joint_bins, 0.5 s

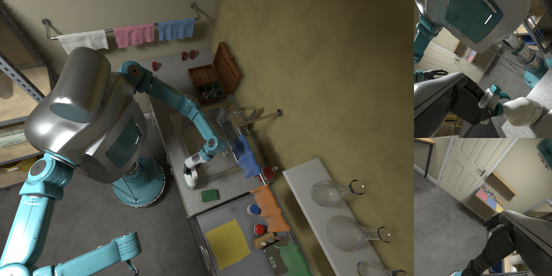R joints 115 67 -121 117 -78 115 12, 291 -402 332, 0 0 -100, -82 -58 0, 96, tips 15 -12 123, 21 106 124, 4 106 125. L joints 57 16 -47 80 89 -98 -89, 438 43 284, 17 -19 -97, 74 67 0, 17, tips 15 -29 124, 19 -61 125, 3 -61 125. Torso joints 546. Base. Camera 470 -226 1278, -3 42 -91, 91 39 15

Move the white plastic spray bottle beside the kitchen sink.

128 128 128 128 128 128 128 255 128 128 128 128 128 128 128 128 128 131 118 123 118 128 125 117 6 128 128 128 128 128 128 128 128 128 128 128 128 128
